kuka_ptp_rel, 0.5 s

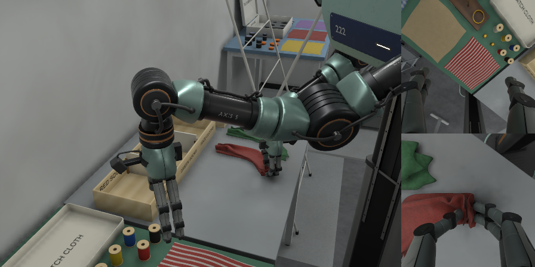R joints -43 10 107 1 -64 -78, 142 -308 17, -1 -11 -99, 9 99 -11, 16, tips 0 -16 144, 12 17 146, -12 17 146. L joints 45 -17 64 -13 -109 98, 613 97 312, 0 0 -100, 0 -100 0, 126, tips 0 75 145, 12 -74 147, -12 -74 147. Torso joints 940. Base. Camera 733 662 800, -29 -82 -50, -94 34 -1

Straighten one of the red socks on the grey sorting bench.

R: PTP_REL {A1 0.06, A2 -0.08, A3 -0.09, A4 -1.04, A5 -0.06, A6 0.39}
R: GRIP(4.2)
R: SET_thumb({thumb_x 0.0, thumb_y 7.0, thumb_z -0.2})
R: SET_index({index_x 0.0, index_y -6.8, index_z 0.2})
R: SET_middle({middle_x 0.0, middle_y -6.3, middle_z 0.2})
L: PTP_REL {A1 0.03, A2 0.01, A3 -0.06, A4 0.01, A5 0.02, A6 0.01}
